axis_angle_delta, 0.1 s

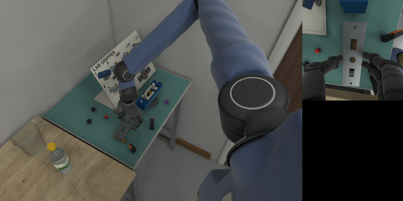R 393 -648 70, 7 -9 -99, -84 54 -10, 53, tips 0 -38 176, 15 37 178, -15 37 178. Base. Camera 313 60 1071, -4 -65 -76, -100 5 0

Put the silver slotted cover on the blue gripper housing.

position: -1.2 -0.9 5.3; rotation: -0.79 -0.61 0.00 8.5; gripper: 3.8; thumb: 0.0 1.5 -0.4; index: 0.0 -1.2 -0.3; middle: 0.0 -1.2 -0.2
base: 0.0 0.0 0.0
